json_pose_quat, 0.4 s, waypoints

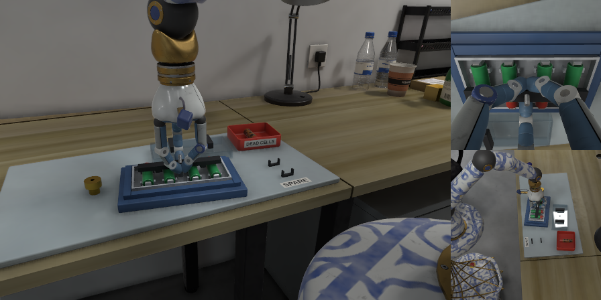R 540 23 63, 1 -1 -100, 83 55 0, 10, tips 0 -6 147, 5 4 147, -22 13 146. Base. Camera 92 300 326, 69 -59 -41, -64 -76 1
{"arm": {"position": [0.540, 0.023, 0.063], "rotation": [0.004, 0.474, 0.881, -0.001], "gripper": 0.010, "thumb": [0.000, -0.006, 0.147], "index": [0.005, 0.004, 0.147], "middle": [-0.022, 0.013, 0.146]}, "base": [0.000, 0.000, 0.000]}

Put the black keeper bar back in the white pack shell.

{"arm": {"position": [0.540, 0.023, 0.060], "rotation": [0.005, 0.473, 0.881, -0.001], "gripper": 0.000, "thumb": [0.000, 0.004, 0.141], "index": [-0.008, -0.005, 0.138], "middle": [-0.011, 0.007, 0.141]}}
